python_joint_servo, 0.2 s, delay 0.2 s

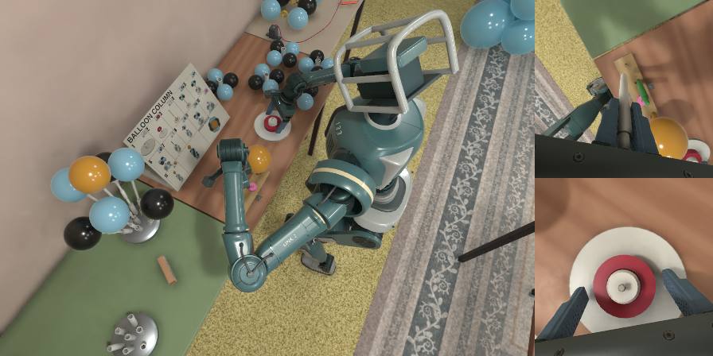R joints 32 43 -47 122 -129 81 8, 409 -122 33, 27 33 -91, 77 -64 -1, 94. L joints 79 70 -57 128 -78 110 109, 334 286 231, 0 0 -100, 78 -63 1, 14. Torso joints 317. Base. Camera 54 639 1144, 21 -41 -89, -89 -46 0
right.servo_j([0.560, 0.749, -0.823, 2.134, -2.246, 1.422, 0.141])
right.gripper.move(0.094)
left.servo_j([1.384, 1.228, -0.990, 2.230, -1.368, 1.922, 1.909])
left.gripper.move(0.014)
torso.move(0.317)
base.move(0.000, 0.000, 0.000)

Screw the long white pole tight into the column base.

right.servo_j([0.559, 0.939, -0.669, 2.247, -2.045, 1.451, 0.111])
right.gripper.move(0.090)
left.servo_j([1.836, 0.998, -1.237, 2.254, -1.086, 1.889, 2.353])
left.gripper.move(0.012)
torso.move(0.318)
